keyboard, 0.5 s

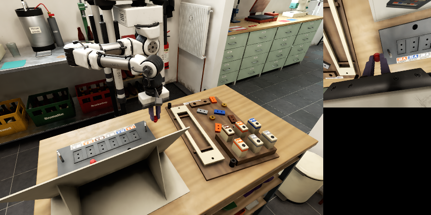R -33 462 557, 1 100 1, -89 1 -47, 16. Base. Camera 579, -1 60 80, 100 1 0

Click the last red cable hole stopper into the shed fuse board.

> a77 f8 s82 x16
